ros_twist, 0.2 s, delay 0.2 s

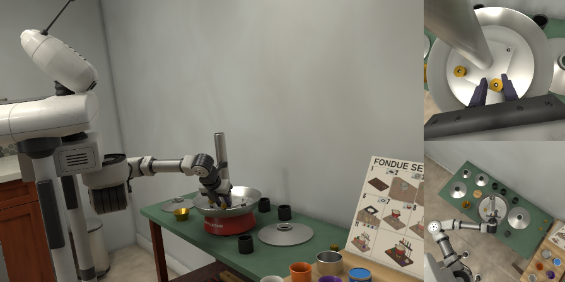R 627 269 118, 34 45 -83, 79 -61 0, 31. Base. Camera 344 -1228 652, 17 97 -19, 97 -19 -11

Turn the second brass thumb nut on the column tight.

twist: {linear: {x: 0.062, y: 0.045, z: -0.001}, angular: {x: 0.00, y: 0.00, z: 0.00}}
gripper: {position: 0.030}
cmd_vel: {linear: {x: 0.000, y: 0.000}, angular: {z: 0.00}}
